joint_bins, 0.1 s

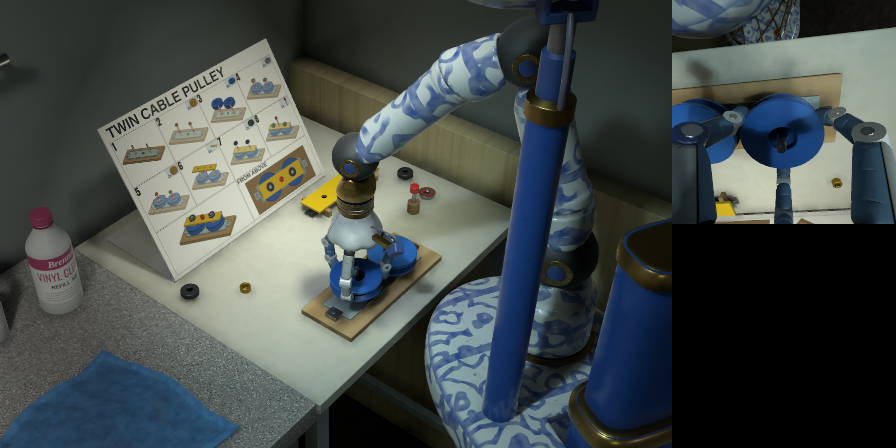R joints -51 9 1 130 0 42 -33, 263 258 58, 0 0 -100, 9 100 0, 77, tips 0 -50 146, 40 22 146, -39 22 146. Torso joints 519. Base. Camera -831 706 1130, 73 -28 -63, -35 -94 0

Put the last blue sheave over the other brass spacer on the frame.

128 130 128 129 128 125 128 112 128 128 128 128 128 128 128 128 128 128 128 128 128
